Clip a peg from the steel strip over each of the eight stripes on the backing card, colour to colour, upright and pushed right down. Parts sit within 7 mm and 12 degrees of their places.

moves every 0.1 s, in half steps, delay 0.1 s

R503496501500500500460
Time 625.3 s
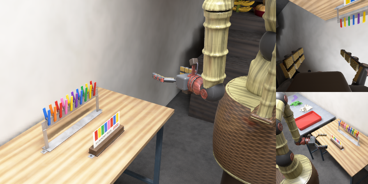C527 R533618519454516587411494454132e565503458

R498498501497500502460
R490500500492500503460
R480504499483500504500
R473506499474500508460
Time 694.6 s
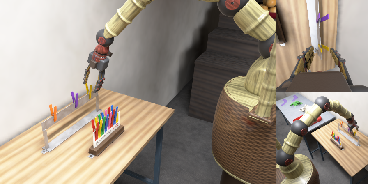C527 R442656564470594517419466547064e537520523

hold
R502498499500500500460
R502496499500500500460
R504496499500500500460
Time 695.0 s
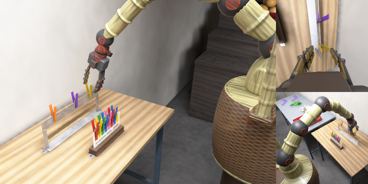C527 R442656564471594517419466547064e537520523

hold
R504496499501500502460
R504496499500500500460
R506500498500500500460
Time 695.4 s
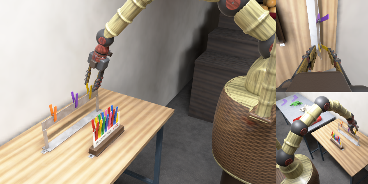C527 R442656564470594517419465547040e537520522

R504500499500500500464
hold
hold
hold
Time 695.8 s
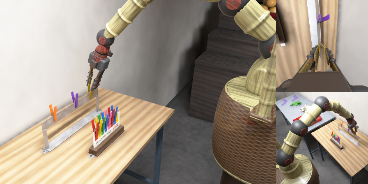C527 R443656563470594517419466547020e537520522

hold
hold
R506486498
R509468496
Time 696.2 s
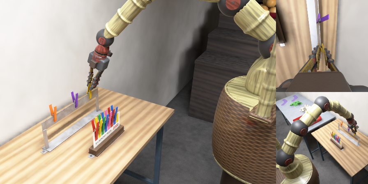C527 R442656563470594517419465547014e537520522

R514444493
R522432490
R535444484
R547464473499500498500
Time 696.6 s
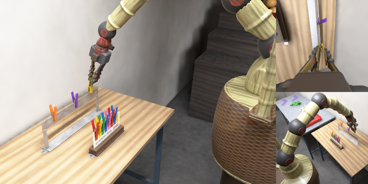C527 R445645562470594518419465547014e541512521

R560484457498500497500
R570494443
R573504429498500497500
R569506420
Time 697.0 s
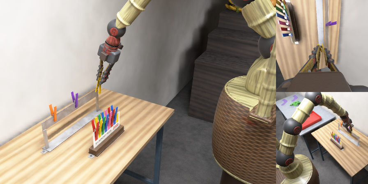C527 R458643552471594517418466547014e548503516

R566514419498500497500
R568522425
R569532438498500497500
R568538454498500497500
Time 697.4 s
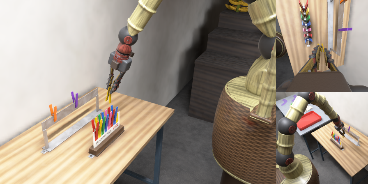C527 R472647535472595516418468547014e552497508

R555534470
R538522481
R521510488
hold
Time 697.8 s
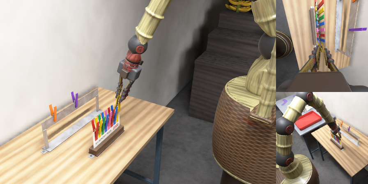C527 R482654529473595515418469548014e554498505

hold
hold
hold
hold
R501510502
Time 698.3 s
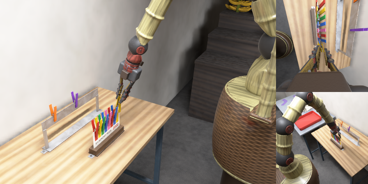C527 R482654529474595515417470548014e554498505

R499526503
R498542504
R496544505
R501536504
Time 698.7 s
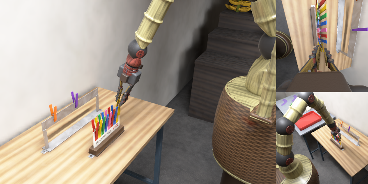C527 R481659529474595515417470548014e551502506

R501522502
R503506501
hold
hold
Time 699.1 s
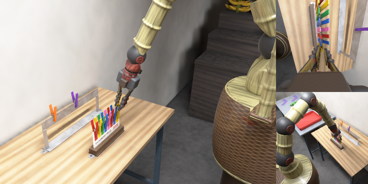C527 R480665530473595515418469548014e550507507

R502498499500500500500
hold
hold
hold
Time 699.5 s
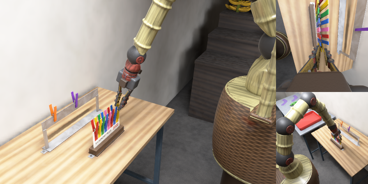C527 R480665530473595515418469548014e550507507

hold
R504496499
hold
hold
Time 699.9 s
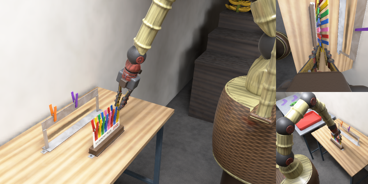C527 R480664530473595515418469548014e550507507

hold
R503496501500500500540
R503496501500500500540
R503498501501500502540
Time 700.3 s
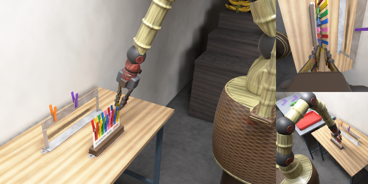C527 R480664530473595515418469548014e550507507

R504498499501500502540
R505496497500500500540
R500496500500500500540
hold
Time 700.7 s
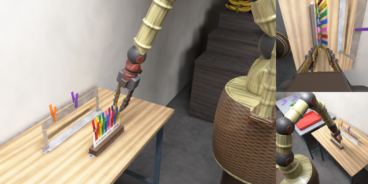C527 R480664530473595515418469548034e550507506

hold
hold
hold
hold
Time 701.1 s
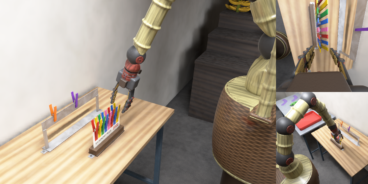C527 R480664530473595515418469547064e550507507

hold
R504496499
R506488498499500498500
R508476497
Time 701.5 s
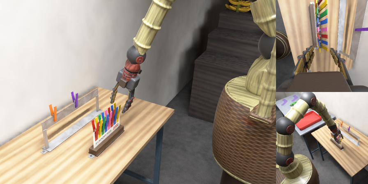C527 R480664530473595515418469547063e550507506

R506454498
R508432494
R516418484501500502500
R525418473
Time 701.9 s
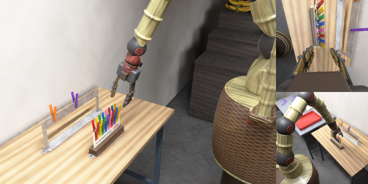C527 R481654529473595515417470548063e553499506

R529424464501500502500
R530438463501500502500
R525458469501500502500
R518472480
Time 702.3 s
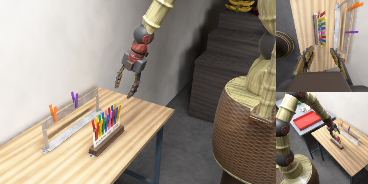C527 R487639522472595516418468547063e564488500

R509484492
hold
hold
R504498499
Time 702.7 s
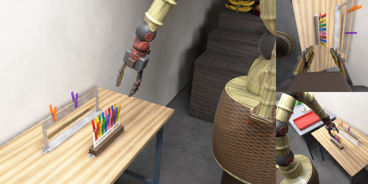C527 R487637520472595516418468547063e567485498

hold
hold
hold
hold
